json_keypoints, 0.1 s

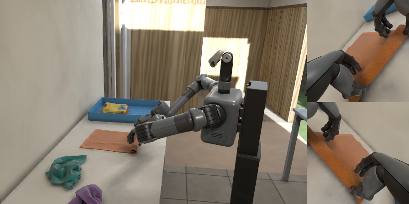R 588 -175 852, 19 4 -98, 87 45 18, 36, tips 17 22 123, 26 74 124, 6 75 125, -15 74 121. L 551 -7 850, 18 4 -98, -98 8 -18, 37, tips 17 -21 123, 26 -74 125, 6 -74 124, -15 -75 121. Base. Camera -96 1387 1605, 34 -89 -30, -93 -37 3
{"right": {"points": [564.9, -178.8, 969.9, 563.1, -187.2, 847.0, 612.0, -161.9, 857.3], "thumb": [17.0, 22.2, 123.3], "index": [26.0, 74.3, 124.5], "middle": [5.6, 75.1, 124.5], "ring": [-15.0, 73.8, 121.3]}, "left": {"points": [529.4, -12.0, 967.7, 523.2, -4.4, 844.8, 579.0, -8.8, 854.9], "thumb": [16.9, -20.8, 123.3], "index": [26.0, -74.0, 124.8], "middle": [5.6, -74.4, 124.3], "ring": [-15.0, -74.6, 121.3]}, "base": [0.0, 0.0, 0.000]}

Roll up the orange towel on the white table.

{"right": {"points": [544.6, -185.6, 950.4, 560.0, -189.6, 828.8, 602.9, -167.0, 844.1], "thumb": [17.0, 26.2, 123.3], "index": [26.2, 71.4, 124.5], "middle": [5.6, 73.1, 124.5], "ring": [-15.2, 71.5, 121.3]}, "left": {"points": [509.1, -16.8, 948.3, 522.2, -6.3, 827.1, 567.8, -10.3, 841.1], "thumb": [17.9, -29.8, 122.3], "index": [26.0, -68.0, 123.8], "middle": [5.6, -71.4, 124.3], "ring": [-15.1, -71.2, 121.3]}}
